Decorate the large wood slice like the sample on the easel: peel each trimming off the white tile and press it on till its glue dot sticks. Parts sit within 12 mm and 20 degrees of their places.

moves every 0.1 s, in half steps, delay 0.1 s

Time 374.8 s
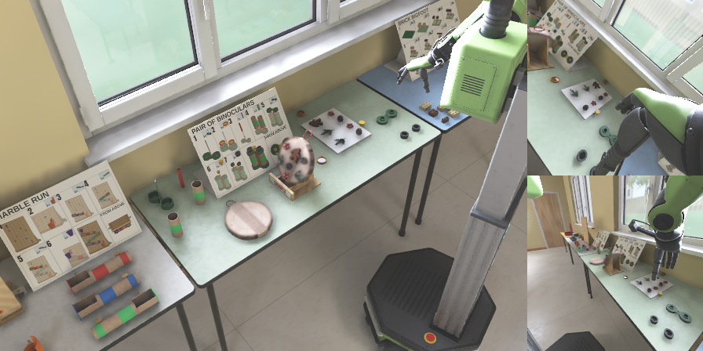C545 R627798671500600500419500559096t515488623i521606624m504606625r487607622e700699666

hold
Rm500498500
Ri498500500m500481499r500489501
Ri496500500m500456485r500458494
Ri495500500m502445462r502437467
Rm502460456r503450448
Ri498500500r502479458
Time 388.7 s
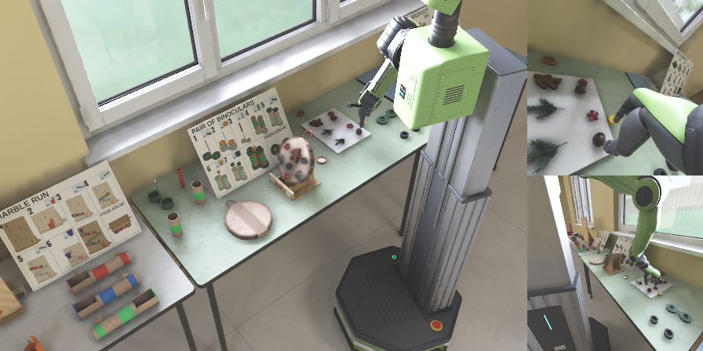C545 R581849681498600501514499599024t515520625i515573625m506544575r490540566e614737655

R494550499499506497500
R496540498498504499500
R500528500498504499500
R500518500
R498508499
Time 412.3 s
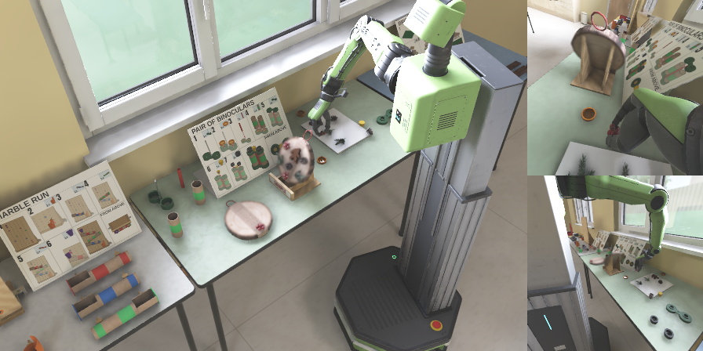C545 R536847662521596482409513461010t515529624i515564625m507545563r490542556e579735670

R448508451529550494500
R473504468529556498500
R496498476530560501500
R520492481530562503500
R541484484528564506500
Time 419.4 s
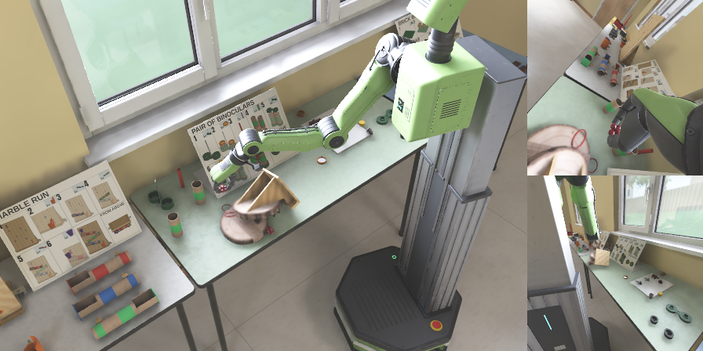C545 R443818559493598517407500464009t513531624i515566625m507545563r490543556e537779582

hold
R508502477500494496500
R518506451502486492500t502511497
R527510427501480487500
R535516410501476483500
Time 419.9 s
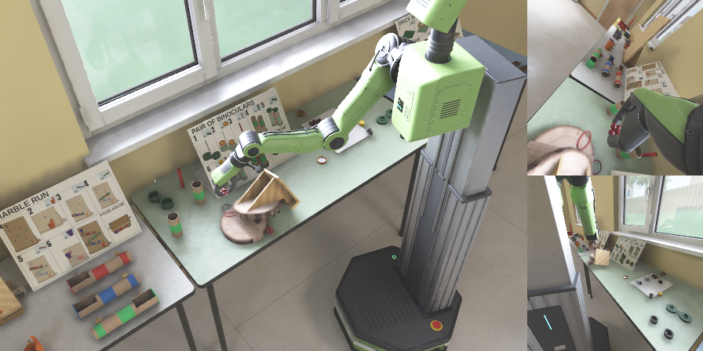C545 R445819554495598517409503459009t513531624i515566625m507545563r490543556e537779579

R545522397500470480500
R554526388501466478500
R560532389501464478500
R564534391500466480500
R562532403499468482500
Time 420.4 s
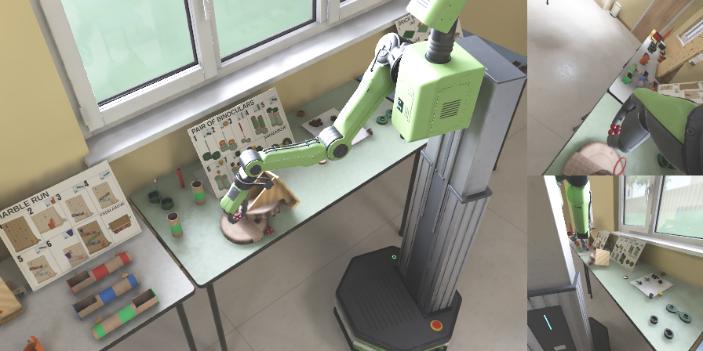C545 R457825528508598519425518436009t514531624i515566625m507545563r490543556e537775563

R556528416500472485500
R545520435500478487500
R537514453500484491500
R521506474500492496500
R509502491
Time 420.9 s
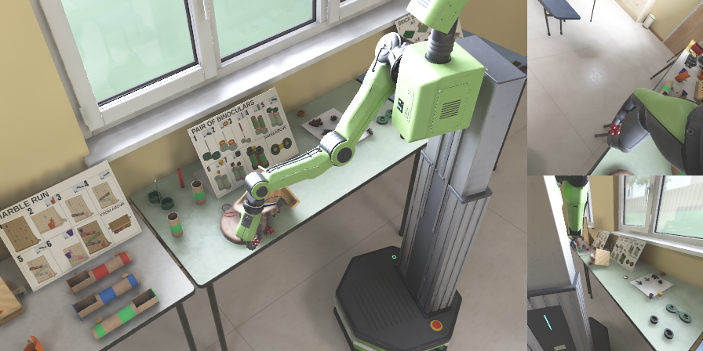C545 R471832509516596522445527421009t514531624i515566625m507545563r490543556e538771552

hold
hold
B500500501
R501500498500500500500 B500500508
B500500522
B500500538
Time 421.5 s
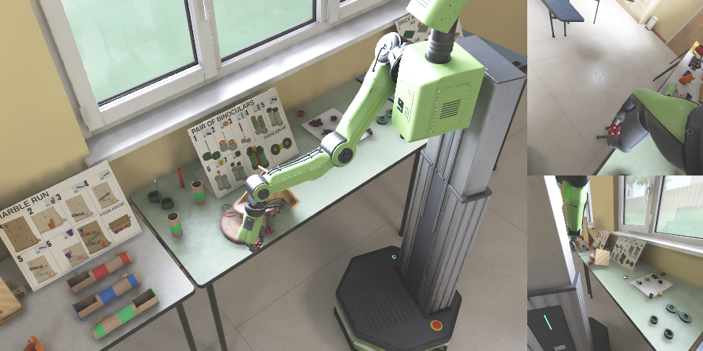C545 R472832507516596522447527420009t514531624i515566625m507545563r490543556e539771551

R499500497 B500500551
B500500562
R501500498 B500500570
R501500498 B500500574
B500500574
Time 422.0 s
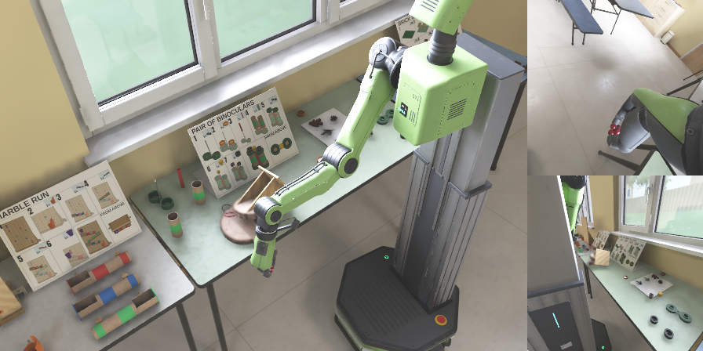C545 R483832480511596525463527411009t514531624i515566625m507545563r490543556e540771537

B500500570
B500500563
B500500552
B500500539
R499498502 B500500523
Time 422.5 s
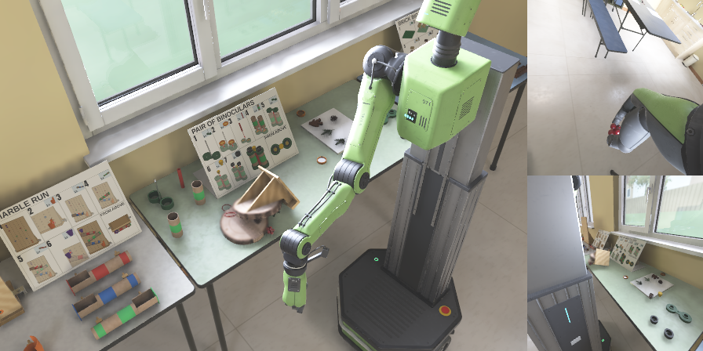C545 R504832451505596527485528405009t514531624i515566625m507545563r490543556e546770519

B502500509
R498500504 B509500500
B520500499
B532500499
B544500500
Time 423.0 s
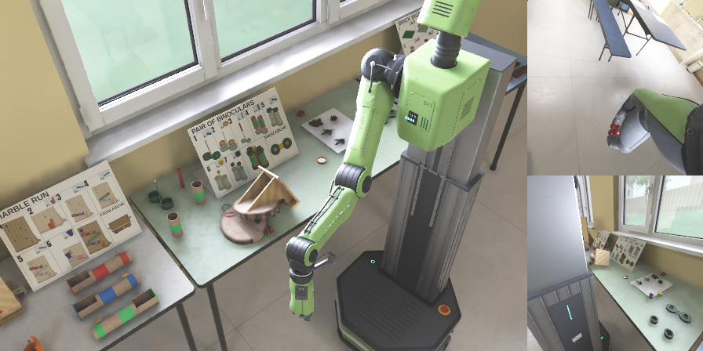C545 R506831445504596527489527404009t514531624i515566625m507545563r490543556e544771514

B554500500
B560500501
B564500501
B566500501
B565500500
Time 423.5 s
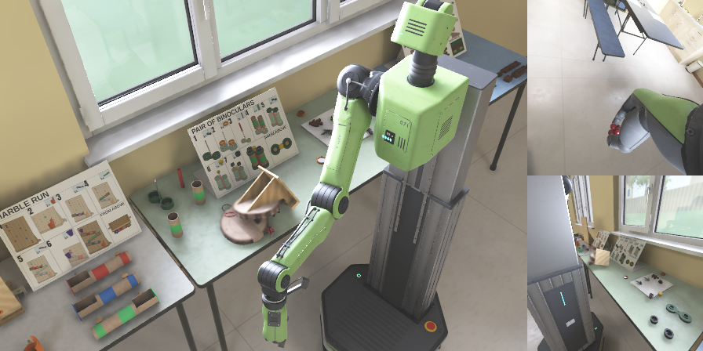C545 R485832425504596527489527404009t514531624i515566625m507545563r490543556e524771494

B561500500
B554500500
Rt503511497i501490498 B546500500
B535500500
B523500500
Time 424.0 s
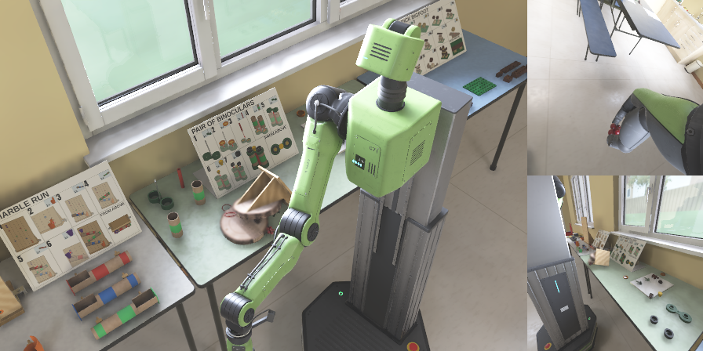C545 R463832403504596527489528405009t514531624i515566626m507545563r490543556e502771473

B510500500
B502500495
Rt501512496 B499500487
B499500476
R497500501t500511497 B500500466
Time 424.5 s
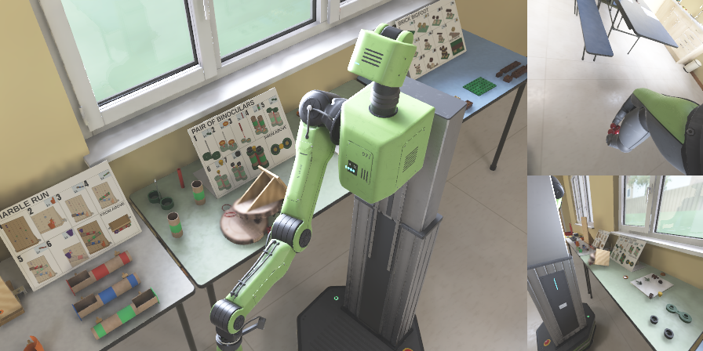C545 R458832400504596527488528405009t515532624i515566626m507545563r490543556e498771469

B500500457
R499500502 B500500449
B500500442
B500500435
R499500502 B500500429
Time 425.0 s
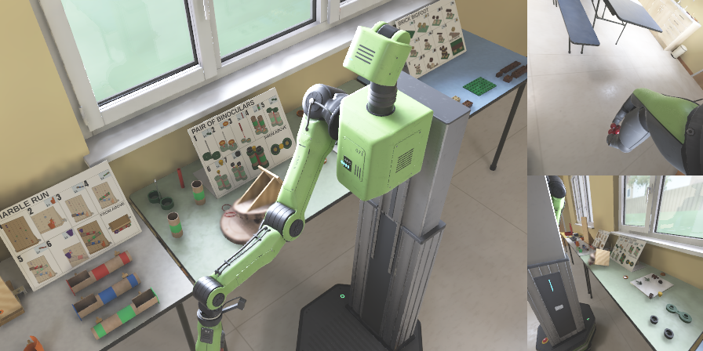C545 R443832419509596526473528408009t514532624i515566626m507545563r490543556e493771481

B500500424
B500500421
B500500418
B500500416
B500500416
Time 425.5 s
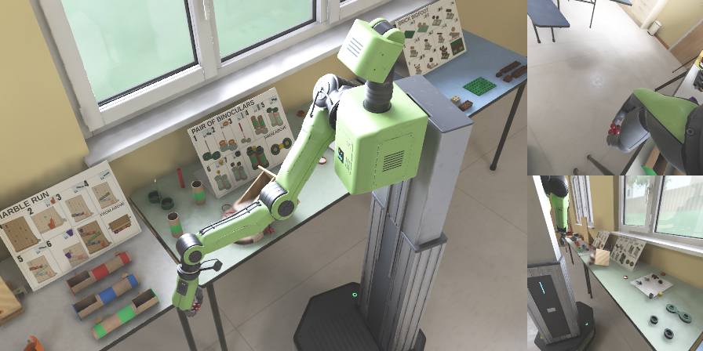C545 R424832457515596523448528419009t514532624i515566626m507545563r490543556e490771502

Ri502488497 B500500418
B500500421
B500500424
B500500429
B500500435
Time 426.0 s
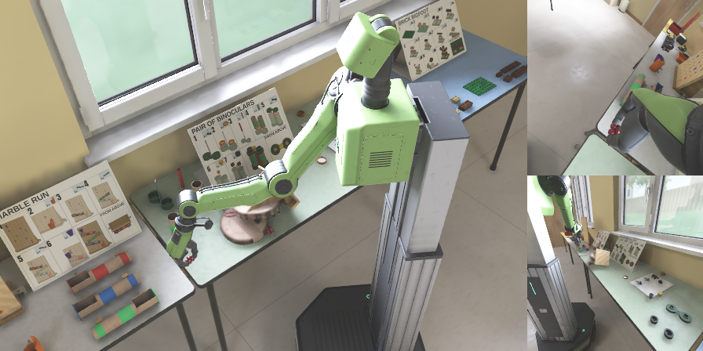C545 R417832500522596517427528438009t514532624i515566626m507545563r490543556e493771524

B500500442
R498500499 B500500450
B500500458
B500500468
B500500478
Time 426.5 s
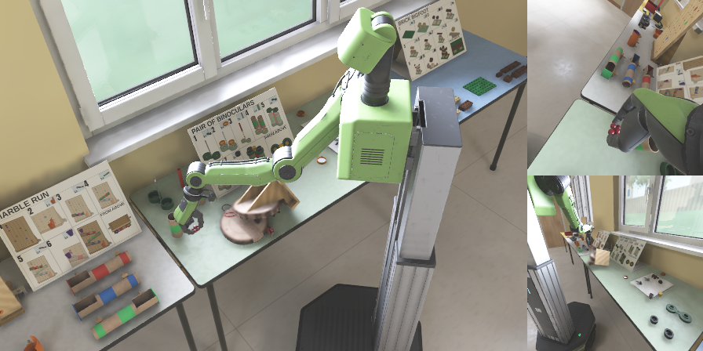C545 R419832530525596513416528454009t514532624i515566626m507545563r490543556e498771538

R499500497 B500500488
hold
hold
hold
hold
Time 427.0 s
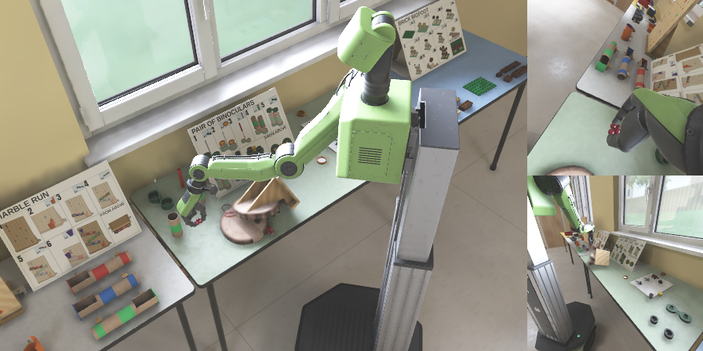C545 R420832536525596511414527458009t514532624i515566626m507545563r490543556e500771541

hold
R501514498
R503530499501500503500
R503546497502500505500
R505556498503502508500
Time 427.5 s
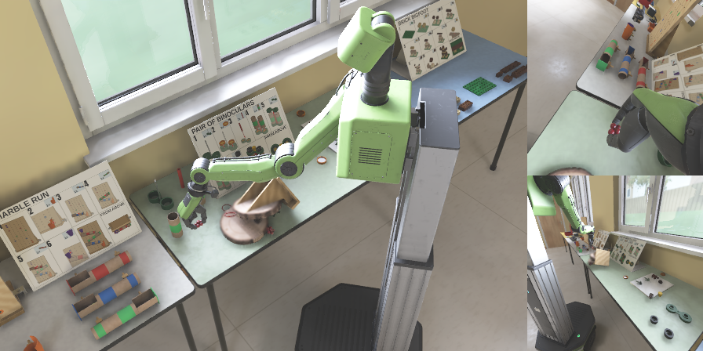C545 R420836536524596512413527458009t514532624i515566626m507545563r490543556e500771541

R505564498503502512500
R505566498502502514500
R505568498503502517500
R503566499504502520500
R504560500503504521500
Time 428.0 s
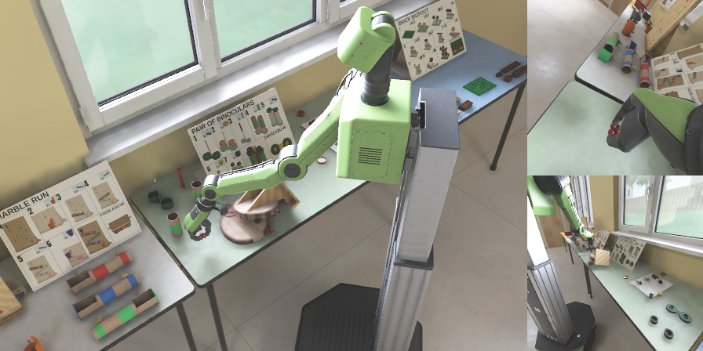C545 R421853535512598514410517460009t514532624i515566626m507545563r490543556e502773541

R504550500504504520500
R505538498503502517500
R503526499502502514500
R503518499502502510500
R501510498501502507500
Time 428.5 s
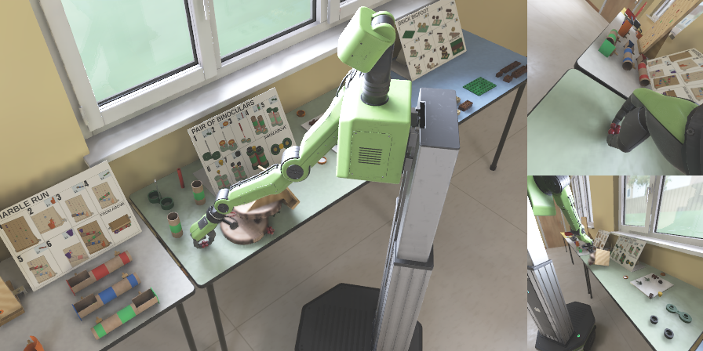C545 R421864535498599517407504463009t514532624i515566626m507545563r490543556e505775541

hold
hold
Rt500508498i501491498
Rt500503499i500497499
Rt500499500i500501500
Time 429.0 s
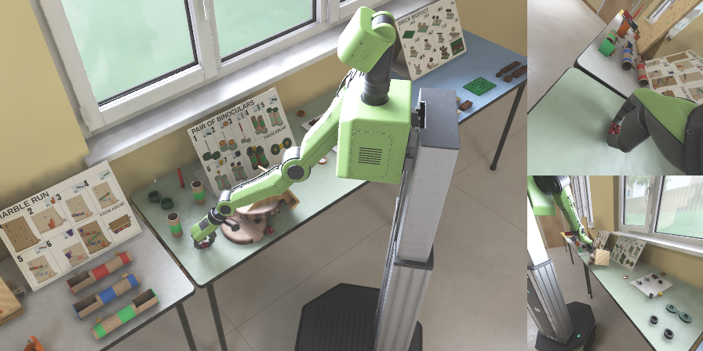C545 R421865535496599517407502463009t514531624i515566626m507545563r490543556e505776541

R500500500501498498500t500498500i500502500
R500496500t500497500i500503500
R498494499500500496500t500496500i500505500
R499490497496502494500t501494500m500499505r500498504
R496482498495504491500m500499506r500497506
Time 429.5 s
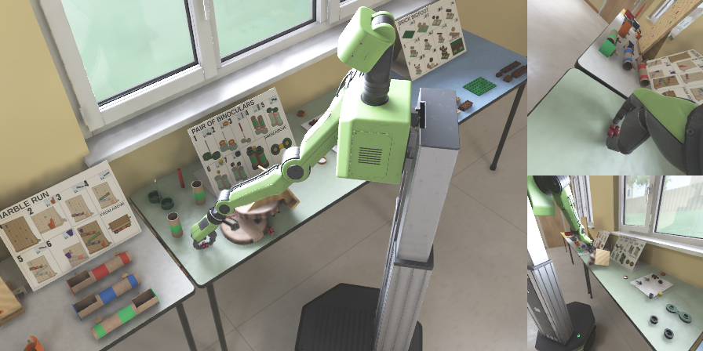C545 R421864535498599516407504462016t514527624i515571626m507545563r490543556e505775541

R497474497491506485500i500500499m500500506r500497507
R494462495489508482500m499500506r500499505
R495448497487514481500m499500505r500500504
R497438501486520478500m500500502
R501438512485526480500m500500502
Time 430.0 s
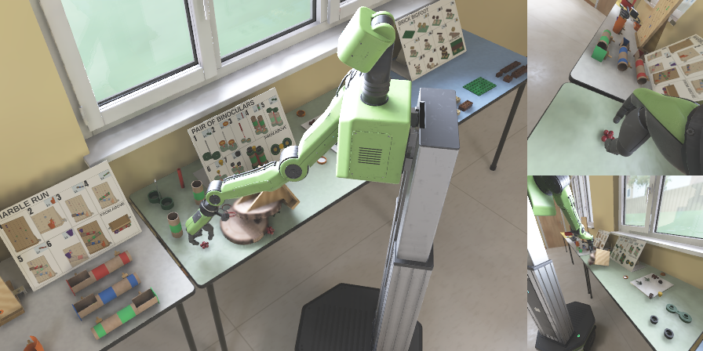C545 R421854534513599507406515470020t515523624i515572625m506544573r490540565e503774541

R501440522486530487500
R505446533489532490500
R508448539490534493500
R513454543492536494500
R516460547493536497500
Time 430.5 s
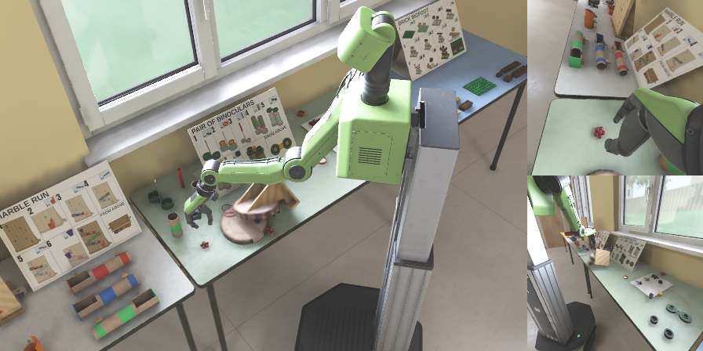C545 R423839540523597490403522496020t515523624i515572625m506544574r490540566e506777542

R520466547493534497500
R525470551495534497500
R530476554495536497500
R533480553495536497500
R537486553496536498500
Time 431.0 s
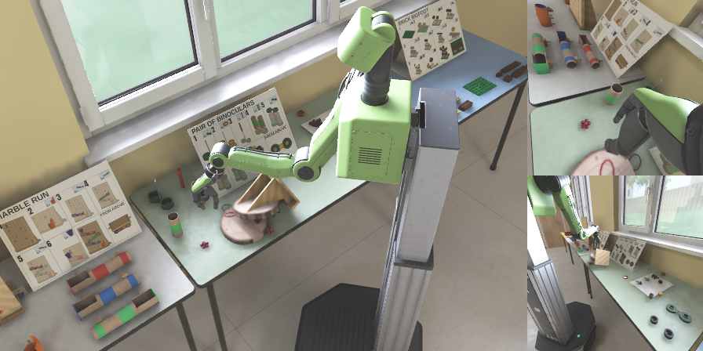C545 R429831553519595477407525526020t515523624i515572625m506544574r490540566e514782547

R541492554496536498500
R544494553496534498500
R546496554499534497500
R547498555499536497500
R551502552498536499500
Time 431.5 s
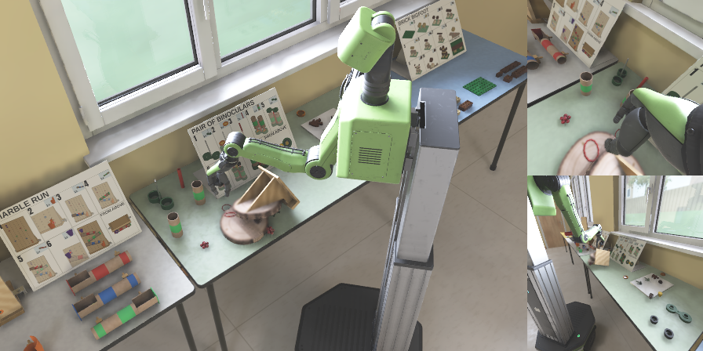C545 R440829567512594469420527554020t515523624i515572625m506544574r490540566e525787554

R552504550498536499500
R552506549499534497500
R550506545501532498500
R544508538501528498500
R535508529501522498500
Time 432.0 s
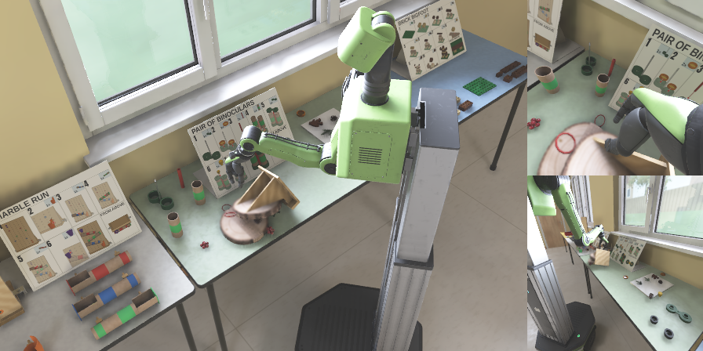C545 R453830579502594466441528576020t515523624i515572625m506544574r490540566e537790562

R526508521501516498500
R515504511
hold
R500500500500500500500
hold
R500502500
R503514499
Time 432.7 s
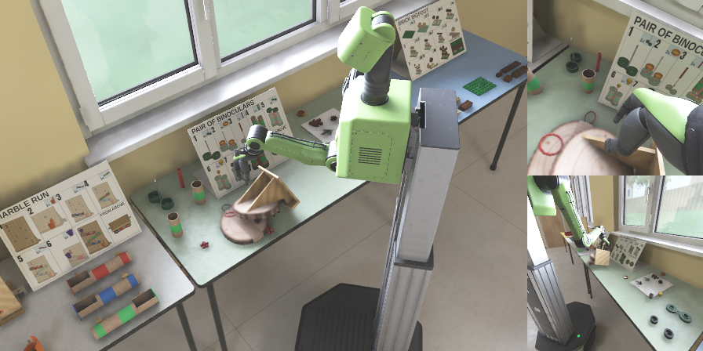C545 R457831583499594466449529581020t515523624i515572625m506544574r490540566e543791565

R508526497
R511536494
R512538492497500501500
R512538492
R511532494500498500500
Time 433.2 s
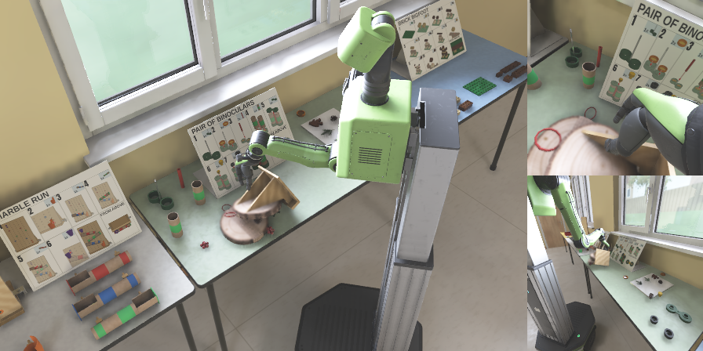C545 R459838582499594465449529581020t515523624i515572625m506544574r490540566e545791563

R513530495t499499501
R515534496
R516534499t493496501
R519532502t490494501
Rt487492502
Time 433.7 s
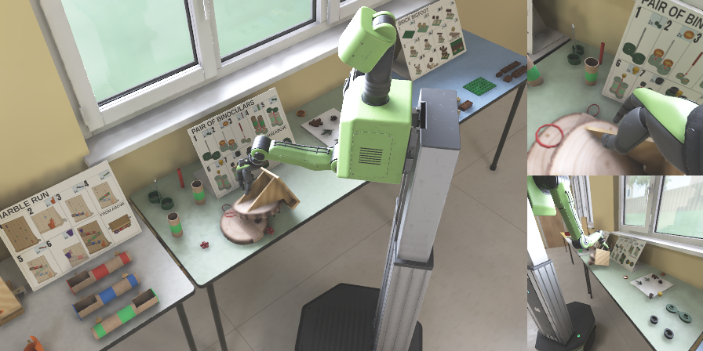C545 R459842580498594465448529580016t524527623i515572625m506544574r490540566e546792562

Rt485491502
Rt483490502
Rt481490501
Rt480489501
Rt480490500
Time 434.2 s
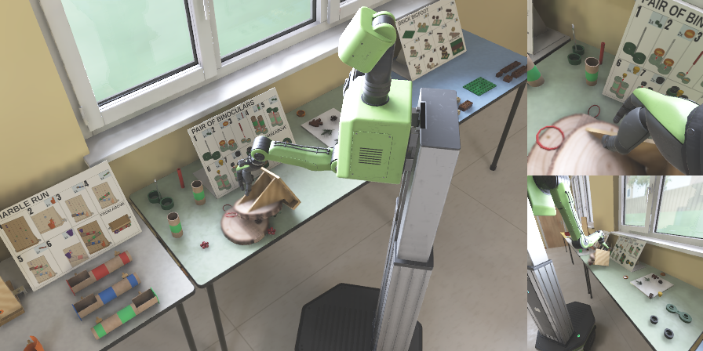C545 R459842580498593464448529580018t522525624i515572625m506544574r490540566e546792562

R521526507502498496500t481492499
R518526508t483496498
Rt487501498
Rt491506499
Rt492508499
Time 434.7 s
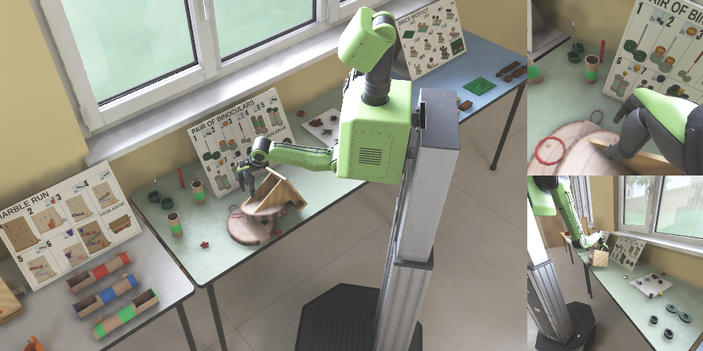C545 R460843579499593464448530580031t510512625i515572625m506544574r490540566e546792562

Rt493510499
Rt494512498
Rt495513498
Rt496515498
Rt497515498
Rt496514498
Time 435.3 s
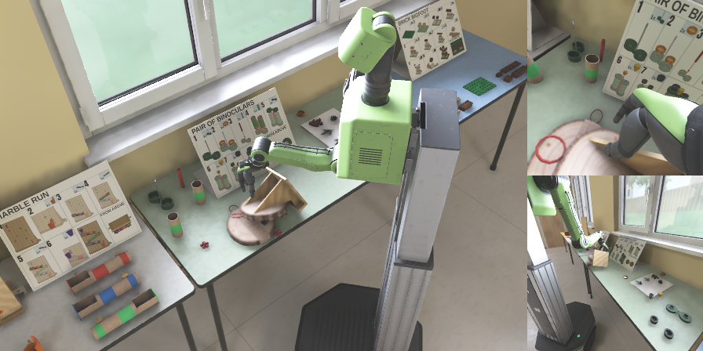C545 R460843579499593464448530580025t512518625i515572625m506544574r490540566e546792562

Rt495512498
R507508508t494509498
R501498507
R495488506t494504499
R490476507t498500500
